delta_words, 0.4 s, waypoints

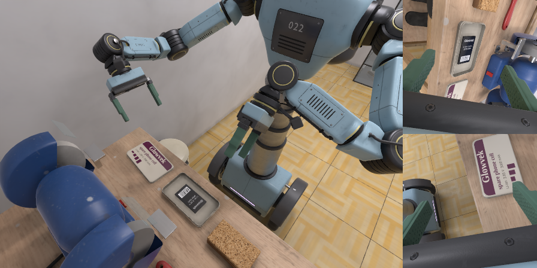R -184 457 537, 47 70 -54, -75 0 -66, 108. L 94 436 347, -47 71 -52, -49 -70 -52, 89. Camera 1448, 0 73 69, 100 -1 0

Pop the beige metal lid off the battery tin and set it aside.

R right 12 up 19 away 18 tipaway 0
